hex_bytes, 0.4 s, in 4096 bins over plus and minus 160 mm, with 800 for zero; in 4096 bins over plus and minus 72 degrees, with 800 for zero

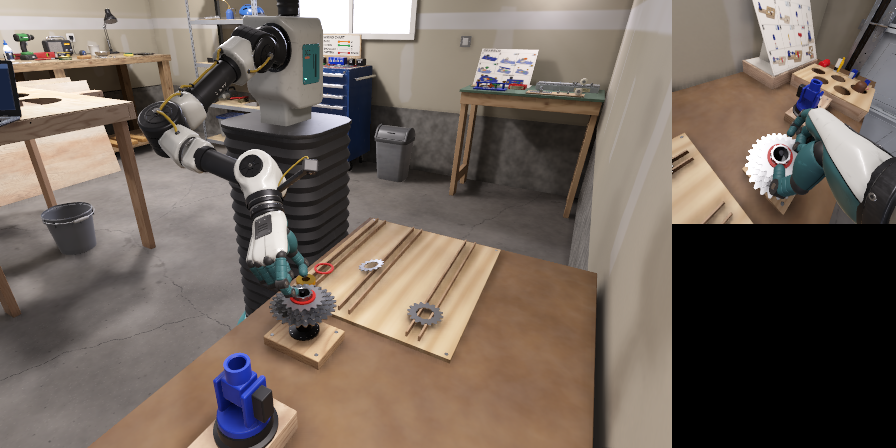R -59 398 560, 44 89 -13, -16 -7 -98, 31, tips 15 15 107, 16 78 108, 6 44 72, -10 40 64, -22 39 58. Base. Camera 1300, 0 44 90, 100 0 0

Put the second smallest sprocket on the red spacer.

80B8067EE800800800AE480C7FF80D80780B80E8007FF80E8007FF81580B7FF80D800800800
